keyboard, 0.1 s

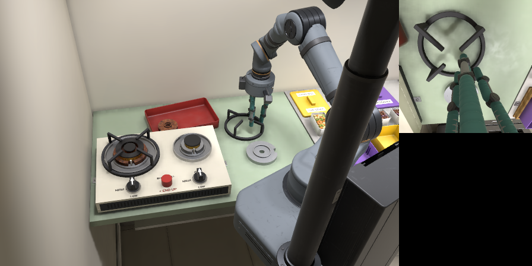R 217 929 1106, 0 100 0, 57 0 82, 34. Base. Camera 987, 1 67 74, 100 -1 0

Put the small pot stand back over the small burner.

> x34
